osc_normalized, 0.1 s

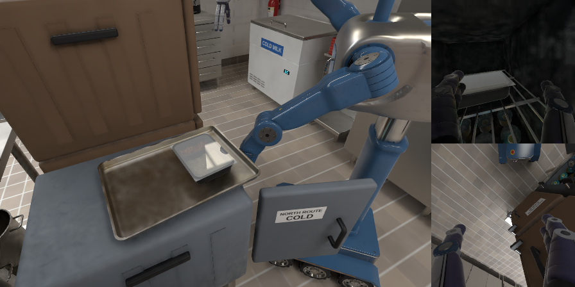R 668 -226 1211, 2 0 -100, 0 100 0, 126, tips 0 -75 146, 12 74 147, -12 74 147. L 651 423 723, 85 52 9, 53 -84 -13, 126, tips 0 75 145, 12 -74 146, -12 -74 146. Camera 273 940 1466, 29 -72 -63, -94 -34 -4

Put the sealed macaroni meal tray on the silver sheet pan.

[0.000, 0.000, 0.000, 0.000, 0.000, 0.000, -1.00, 0.000, 0.000, 0.000, 0.000, 0.000, 0.000, 0.000, 0.000, 0.000, 0.041, 0.033, -0.029, 0.009, 0.031, 0.000, -1.00, 0.000, 0.000, 0.000, 0.000, 0.000, 0.000, 0.000, 0.000, 0.000]
